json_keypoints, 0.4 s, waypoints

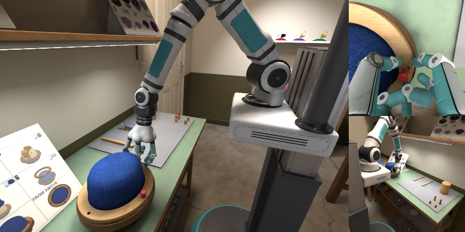R 475 256 909, 3 25 -97, -88 -45 -14, 41, tips 0 -29 147, 28 -9 146, 17 23 146, -17 23 146, 20 7 93. Base. Camera 167 740 1349, 30 -86 -40, -94 -34 2
{"arm": {"points": [471.3, 225.8, 1024.7, 501.3, 269.5, 912.8, 447.8, 242.0, 904.3], "thumb": [0.0, -28.6, 146.6], "index": [27.5, -8.8, 146.4], "middle": [16.6, 22.9, 146.3], "ring": [-16.7, 22.7, 146.1], "little": [20.0, 6.9, 92.8]}, "base": [0.0, 0.0, 0.000]}

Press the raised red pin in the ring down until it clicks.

{"arm": {"points": [455.6, 216.9, 1048.5, 485.5, 260.5, 936.5, 431.8, 232.9, 928.0], "thumb": [0.0, -29.2, 146.6], "index": [27.6, -8.9, 146.4], "middle": [16.8, 22.5, 145.7], "ring": [-16.4, 22.5, 146.1], "little": [20.0, 7.7, 93.1]}, "base": [-0.1, 0.1, 0.000]}
